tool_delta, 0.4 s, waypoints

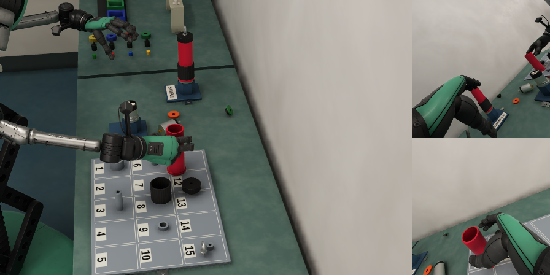R -92 1070 1511, 22 48 85, 97 0 -25, 66, tips 15 6 124, 24 87 126, 6 87 126, -10 40 66, -21 39 60. L -277 1025 1959, 64 70 -32, -63 71 31, 96, tips 15 12 123, 21 -106 124, 4 -106 125, -12 -107 122, -28 -104 102. Base. Camera 1184, 0 58 82, 100 0 0

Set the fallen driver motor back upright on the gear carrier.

R504499455500499501501t500499500i500500500m500500500r500500500l500500500 L500500500 B500500500
